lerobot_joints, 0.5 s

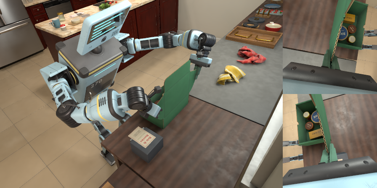R joints 126 24 -74 65 -71 86 -47, 636 -81 168, 0 53 -85, 100 0 0, 2. L joints 129 39 -75 59 -71 98 -65, 637 280 170, -1 -44 -90, -100 1 1, 2. Torso joints 317. Base. Camera 1038 -546 803, -56 53 -64, 75 66 -10
{"right_j1.pos": 126.2, "right_j2.pos": 23.7, "right_j3.pos": -73.5, "right_j4.pos": 64.7, "right_j5.pos": -71.2, "right_j6.pos": 85.9, "right_j7.pos": -46.6, "right_grip.pos": 2, "left_j1.pos": 128.6, "left_j2.pos": 39.4, "left_j3.pos": -75.2, "left_j4.pos": 59.1, "left_j5.pos": -70.6, "left_j6.pos": 98.4, "left_j7.pos": -65.4, "left_grip.pos": 2, "t1.pos": 317.2, "forward.pos": 0.0, "left.pos": 0.0, "turn_left.pos": 0.0}

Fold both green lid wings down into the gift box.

{"right_j1.pos": 127.4, "right_j2.pos": 30.0, "right_j3.pos": -76.9, "right_j4.pos": 79.9, "right_j5.pos": -75.7, "right_j6.pos": 76.7, "right_j7.pos": -24.8, "right_grip.pos": 4, "left_j1.pos": 127.8, "left_j2.pos": 47.1, "left_j3.pos": -75.2, "left_j4.pos": 74.9, "left_j5.pos": -72.6, "left_j6.pos": 90.1, "left_j7.pos": -44.5, "left_grip.pos": 4, "t1.pos": 317.8, "forward.pos": 0.2, "left.pos": 0.2, "turn_left.pos": 0.0}
